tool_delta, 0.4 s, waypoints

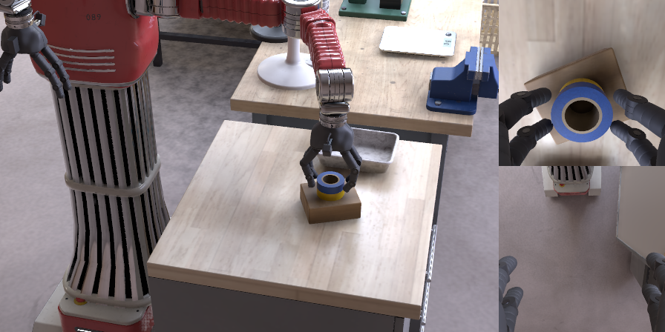R -501 880 1609, 0 100 0, 97 0 -25, 126, tips 18 -74 147, 18 74 147, -18 74 147, -18 -74 147. L 153 1089 1518, -1 100 -5, -97 0 25, 62, tips 19 39 146, 18 -39 146, -18 -39 146, -18 39 146. Camera 1171, -2 57 82, 100 3 0

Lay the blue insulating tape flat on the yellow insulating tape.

R500500500 L503500450500502500525t499514500i500486500m500486500r500513500
